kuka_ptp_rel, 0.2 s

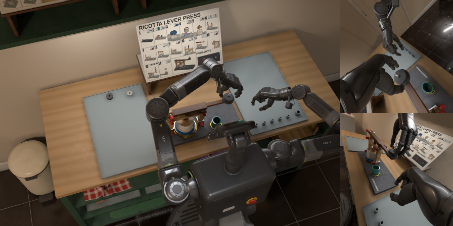R joints 88 103 -84 121 130 -48 -32, 352 -327 152, 1 37 -93, 76 60 25, 15, tips 15 26 124, 15 69 125, 7 43 74, -10 41 66, -22 39 60. L joints 110 -3 -87 70 121 -66 -32, 418 -194 226, -1 3 -100, 23 97 2, 55, tips 15 -12 124, 24 -82 125, 7 -82 125, -10 -40 66, -21 -40 59. Torso joints 230. Base. Camera -410 425 1708, 48 -19 -86, -35 -94 1

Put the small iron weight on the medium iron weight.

R: GRIP(15.2)
L: PTP_REL {A1 2.11, A2 0.24, A3 1.83, A4 -1.57, A5 0.67, A6 -2.49, A7 1.36}
L: GRIP(55.3)
L: SET_little({little_x 0.4, little_y 1.0, little_z 1.6})
